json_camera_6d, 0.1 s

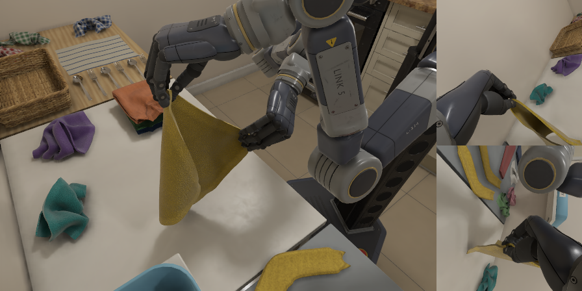R 69 -4 607, -73 56 38, 19 71 -68, 0, tips 13 41 124, 22 50 126, 4 49 126, -13 47 121, -28 49 109. L -75 -82 428, -38 66 64, 92 31 23, 0, tips 15 -42 125, 22 -54 127, 3 -49 125, -12 -47 121, -28 -49 109. Base. Camera 1415, 0 -70 -71
{"right": {"position": [0.069, -0.004, 0.607], "rotation": [0.652, 0.428, 0.626, 0.188, 0.709, -0.680], "gripper": 0.000, "thumb": [0.013, 0.041, 0.124], "index": [0.022, 0.050, 0.126], "middle": [0.004, 0.049, 0.126], "ring": [-0.013, 0.047, 0.121], "little": [-0.028, 0.049, 0.109]}, "left": {"position": [-0.075, -0.082, 0.428], "rotation": [0.050, -0.683, 0.729, 0.922, 0.312, 0.230], "gripper": 0.000, "thumb": [0.015, -0.042, 0.125], "index": [0.022, -0.054, 0.127], "middle": [0.003, -0.049, 0.125], "ring": [-0.012, -0.047, 0.121], "little": [-0.028, -0.049, 0.109]}, "base": [0.000, 0.000, 0.000]}

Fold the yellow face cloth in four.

{"right": {"position": [0.093, -0.009, 0.600], "rotation": [0.688, 0.367, 0.626, 0.239, 0.699, -0.674], "gripper": 0.000, "thumb": [0.021, 0.085, 0.097], "index": [0.018, 0.024, 0.112], "middle": [0.006, 0.034, 0.117], "ring": [-0.013, 0.047, 0.121], "little": [-0.028, 0.049, 0.109]}, "left": {"position": [-0.064, -0.069, 0.425], "rotation": [0.163, -0.670, 0.725, 0.910, 0.385, 0.151], "gripper": 0.000, "thumb": [0.022, -0.088, 0.096], "index": [0.018, -0.024, 0.112], "middle": [0.005, -0.038, 0.118], "ring": [-0.012, -0.047, 0.121], "little": [-0.028, -0.049, 0.109]}, "base": [0.000, 0.000, 0.000]}
